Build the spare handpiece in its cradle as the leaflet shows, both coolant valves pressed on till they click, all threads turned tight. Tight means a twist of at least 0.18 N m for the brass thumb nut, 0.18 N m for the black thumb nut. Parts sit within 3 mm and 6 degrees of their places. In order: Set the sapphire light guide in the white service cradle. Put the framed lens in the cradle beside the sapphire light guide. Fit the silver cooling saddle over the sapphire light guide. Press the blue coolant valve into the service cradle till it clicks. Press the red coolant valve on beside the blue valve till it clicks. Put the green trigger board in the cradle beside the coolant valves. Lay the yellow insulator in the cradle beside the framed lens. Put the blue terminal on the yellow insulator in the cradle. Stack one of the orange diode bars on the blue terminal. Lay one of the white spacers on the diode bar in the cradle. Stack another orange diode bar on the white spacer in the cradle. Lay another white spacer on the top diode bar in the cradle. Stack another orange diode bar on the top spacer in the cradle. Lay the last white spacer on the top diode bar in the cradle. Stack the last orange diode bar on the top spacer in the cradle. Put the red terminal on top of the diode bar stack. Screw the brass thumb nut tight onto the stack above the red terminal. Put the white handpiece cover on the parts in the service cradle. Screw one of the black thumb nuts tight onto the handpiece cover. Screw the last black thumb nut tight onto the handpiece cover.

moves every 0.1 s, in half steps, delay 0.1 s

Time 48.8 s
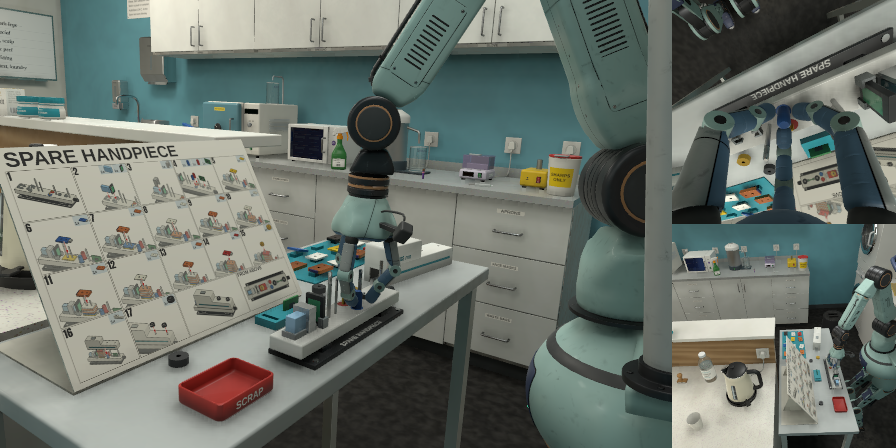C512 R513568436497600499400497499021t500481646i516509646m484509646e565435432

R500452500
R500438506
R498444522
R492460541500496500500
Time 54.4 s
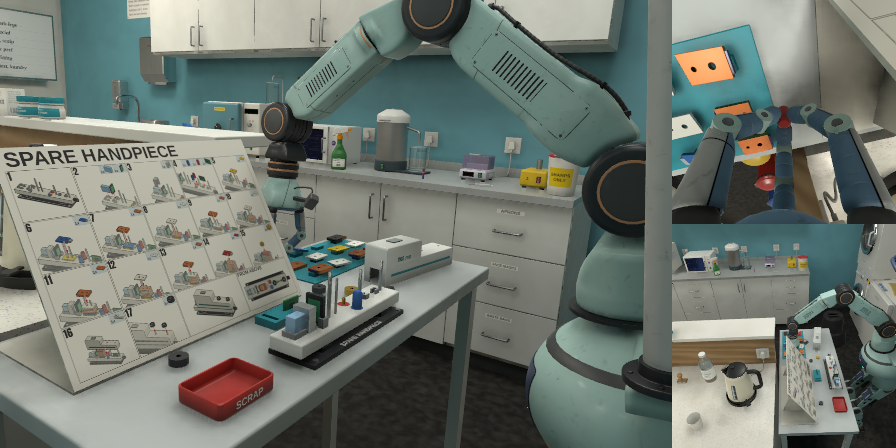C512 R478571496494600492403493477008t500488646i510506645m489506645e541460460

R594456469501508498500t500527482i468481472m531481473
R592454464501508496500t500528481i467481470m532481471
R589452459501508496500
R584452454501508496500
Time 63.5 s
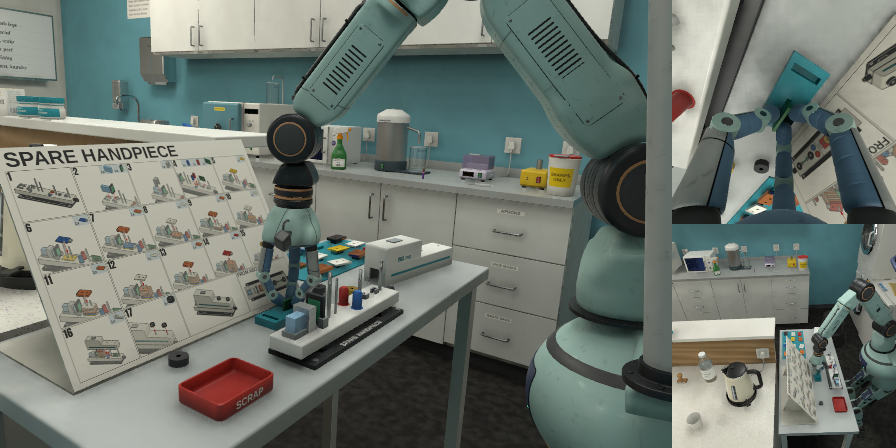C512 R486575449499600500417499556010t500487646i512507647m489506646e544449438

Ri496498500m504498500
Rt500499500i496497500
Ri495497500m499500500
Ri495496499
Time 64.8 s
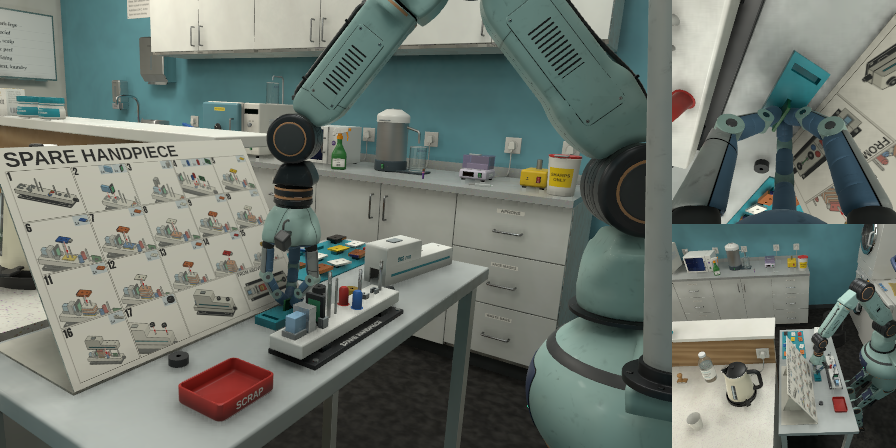C512 R486575449499600500417499556001t500489647i506504646m494504646e544449438

R500454500
R506440500
R529444502499500498500
R553456505
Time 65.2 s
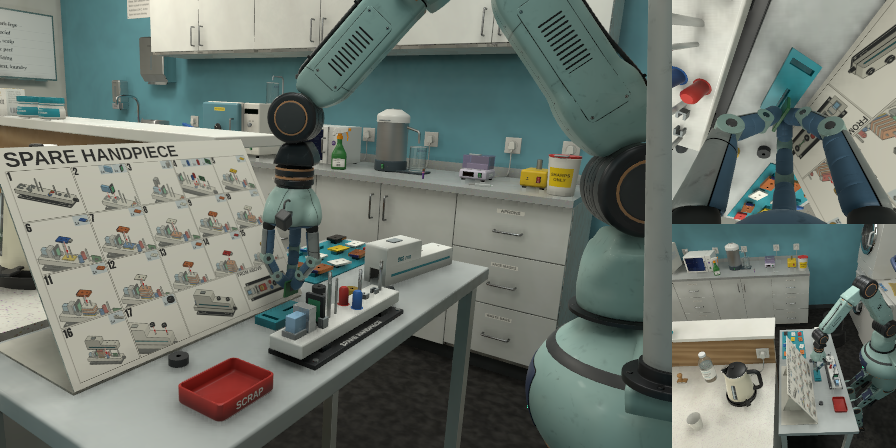C512 R486566449499600500417499556001t500489647i506504646m494504646e550444437

R575460507499502496500
R590462507497502495500
R592464506497502495500t500509495i491495494m510494493
R586470506497502495500
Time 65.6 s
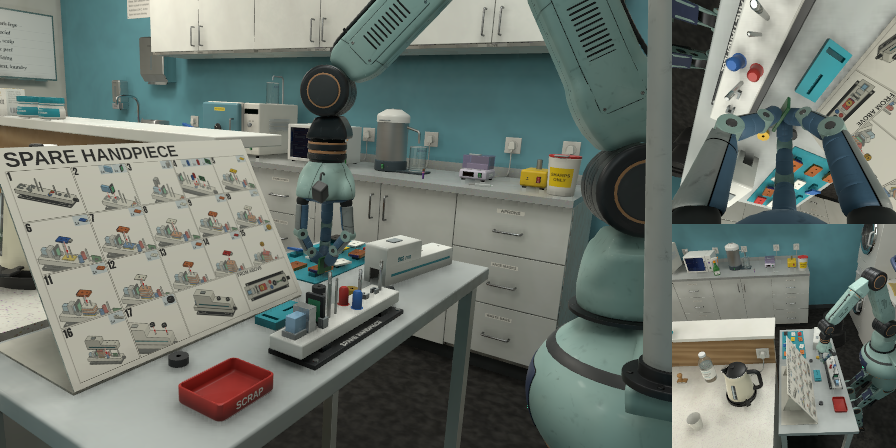C512 R502557450501600499418502557001t500489647i506504646m494504646e564436435

R565486505
R543504504499502496500i490493493m509493494
R520530502i490493494
R506552500501500498500
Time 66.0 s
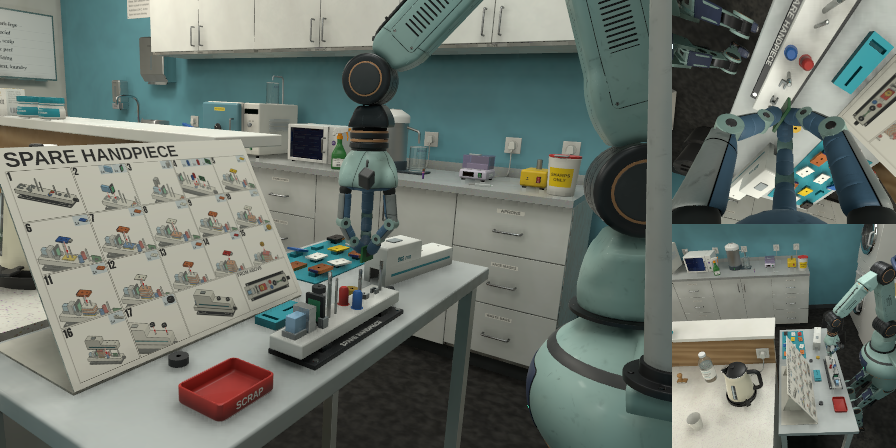C512 R515553451503600497418504558001t500489646i506505646m494505646e575432433

R500550500
R500532500
R502514501
R502506501
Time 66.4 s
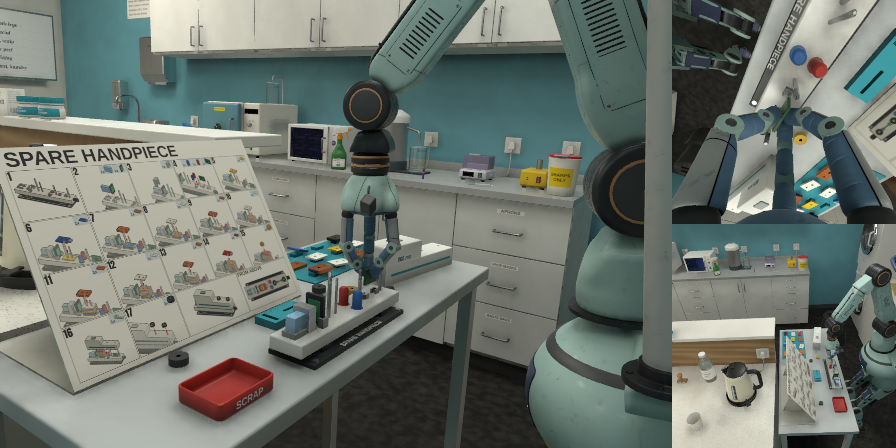C512 R517563451504600498419505558001t500489646i506504646m494505646e569434436

hold
hold
hold
R498502499501500498500
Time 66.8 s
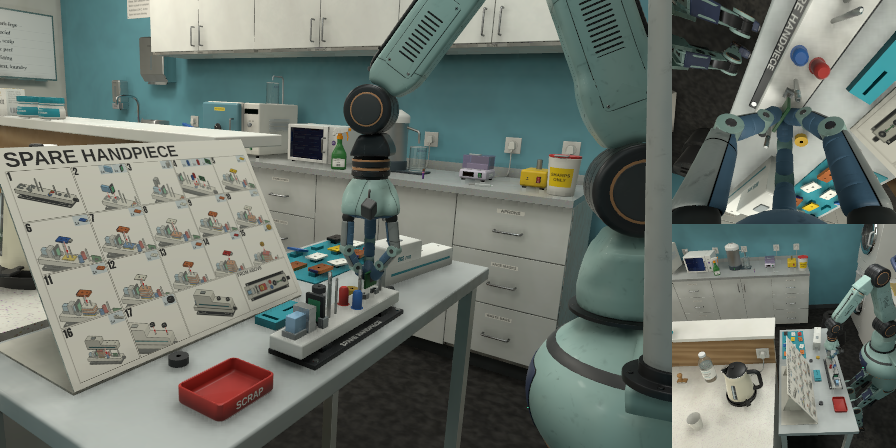C512 R517564451504600498419505558001t500489646i506504646m494505646e568435436

R498506499501502496500
R498508499
R501508498501502498500
R501508498
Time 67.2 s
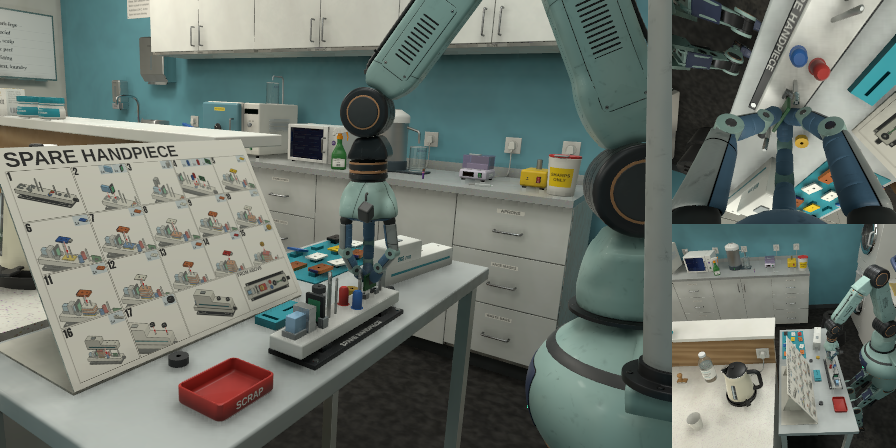C512 R517565451506600498419506559001t500489646i506504646m494505646e567435436

R500508500
R500506500
R500506500
R500508500
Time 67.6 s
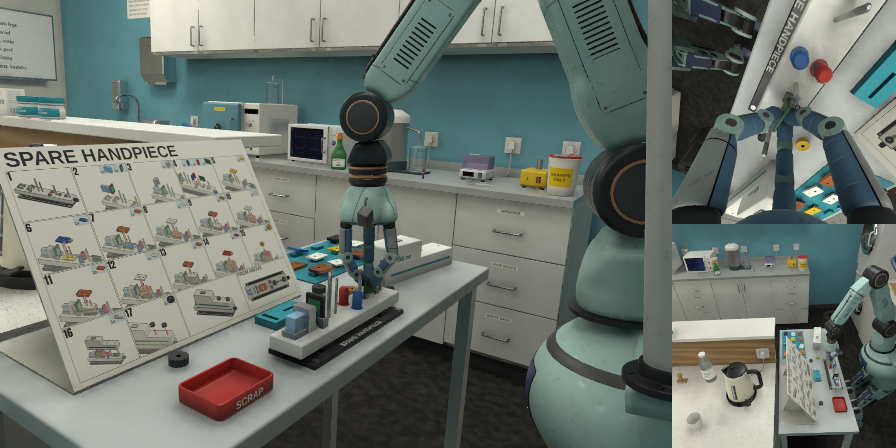C512 R517567451506600498420506559001t500489646i506504646m494505646e565436436

R500508500
hold
hold
hold
hold
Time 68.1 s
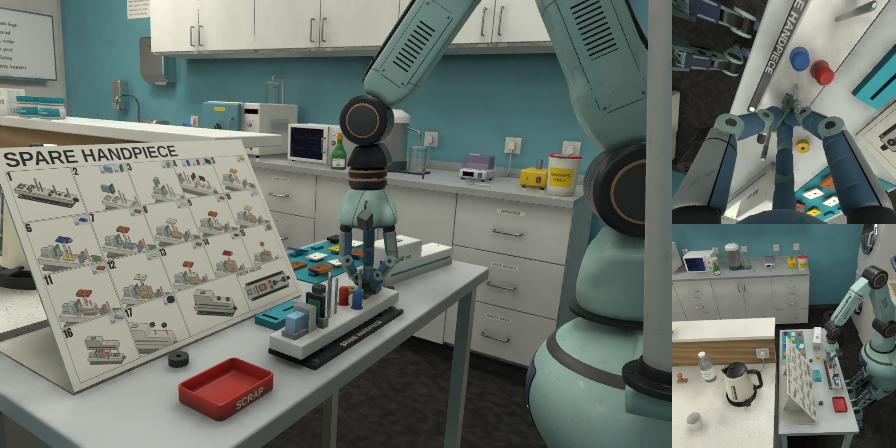C512 R517568451506600498420506559001t500489646i506504646m494505646e564436437

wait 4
Rt500505498i494496496m506496497
Rt500501500i499499500m501499500
Rt500498500i502501500m499501500
Rt500496500i503502500m497502500
Rt500494500i507504500m494503500
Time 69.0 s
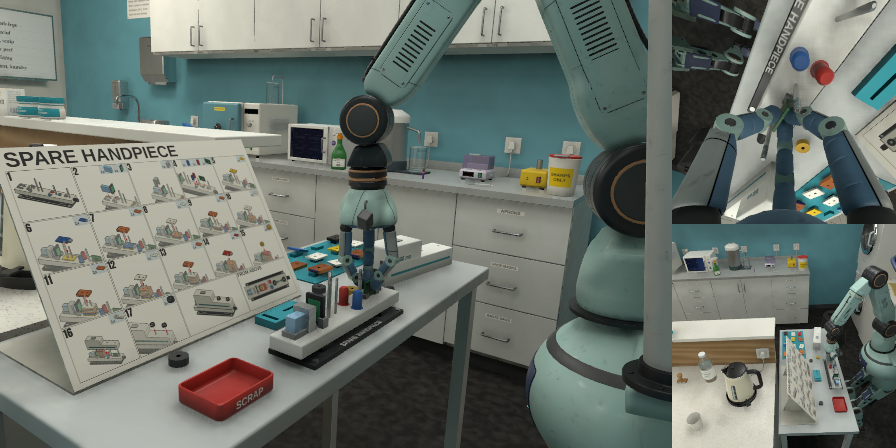C512 R517568451506600498420506559004t500487647i507505647m493505646e564436437

Rt500494499m494503500
Rt500498499i506503500m495502500
Rt500501500i503501500m496501501
Rt500501500
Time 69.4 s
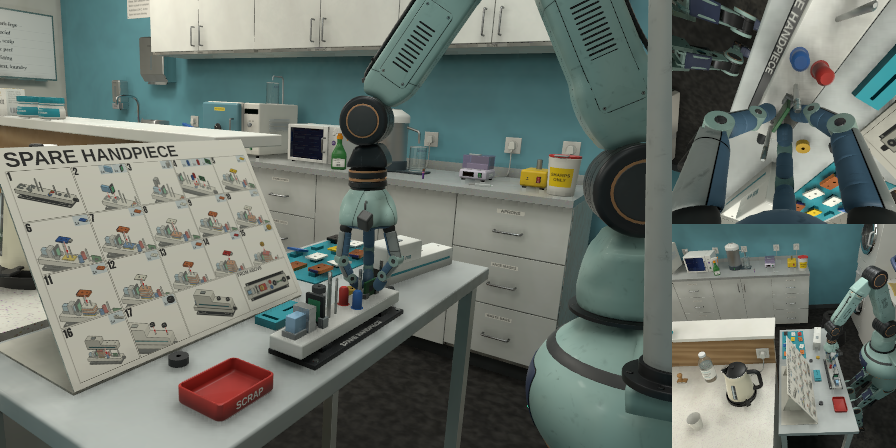C512 R517568451506600498420506559017t500482646i513509646m487508646e564436437

hold
hold
R500488500t500490500i509505500m491505500
R500472500t500488500i511506500m489506499
R499448502500498500500m490506499
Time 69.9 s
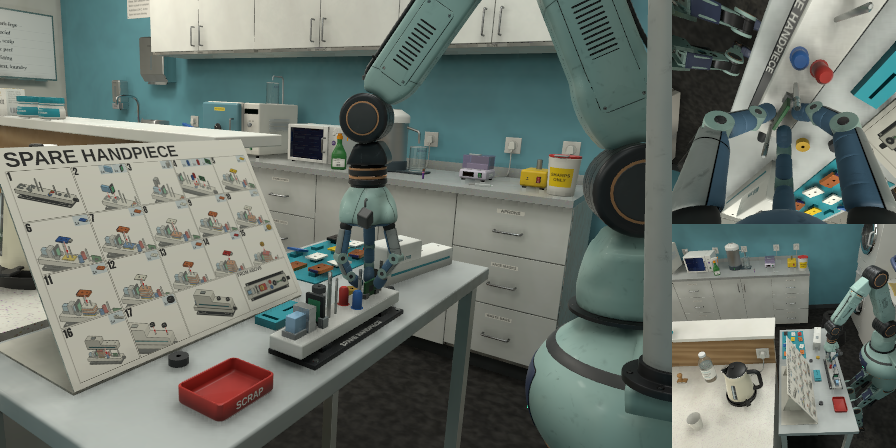C512 R517566451506600498420506559025t500478646i517510646m482510647e565436436

R499432510501496498500m495503500
R499442531501486498500
R494462555503474497500
R491486581504464495500
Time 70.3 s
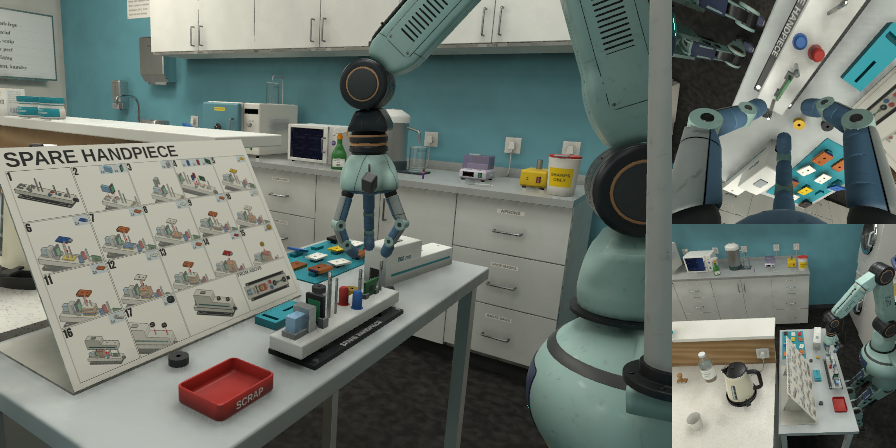C512 R517555454507600499417506555041t500471646i525514646m475514646e573433434

R490504599506456493500
R488512605507450492500
R490514605507450492500
R489514607505450491500
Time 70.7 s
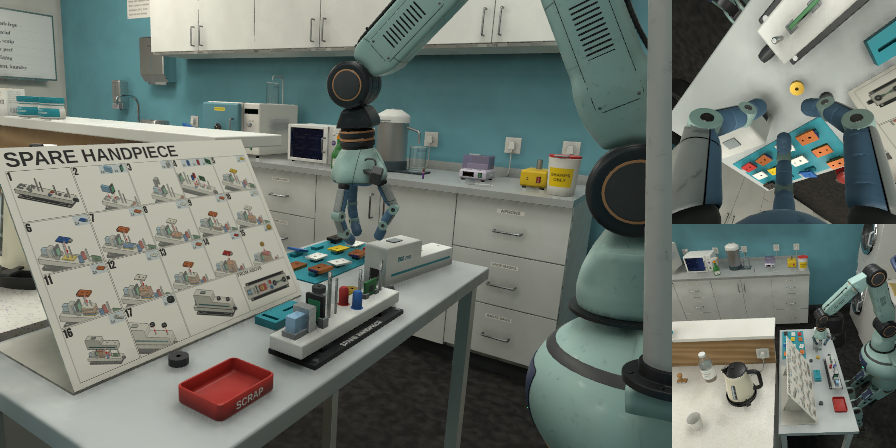C512 R515554474511599504404509526042t500471646i525515646m475514647e568436440

R489514607505450491500
R489514607505450489500
R488514607505450489500
R488514607504450487500
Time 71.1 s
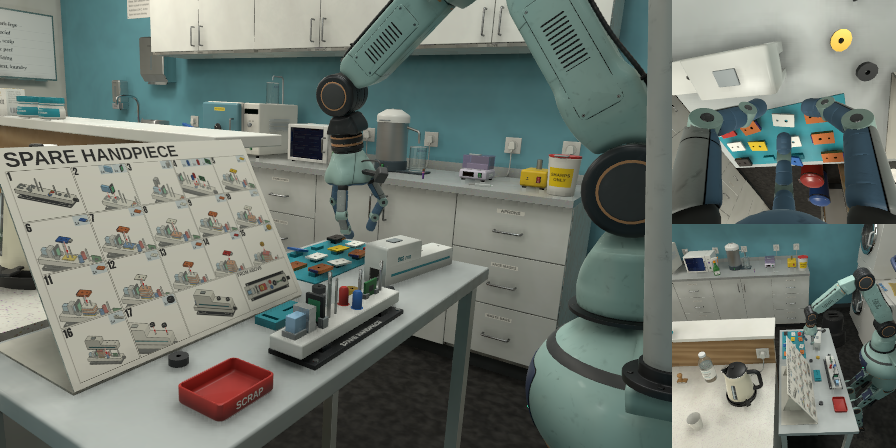C512 R513556497515598511402516490042t500471646i525515646m475514647e560442450

R490514605504452487500
R490514605502452486500
R488514605502452486500
R488516605503452484500
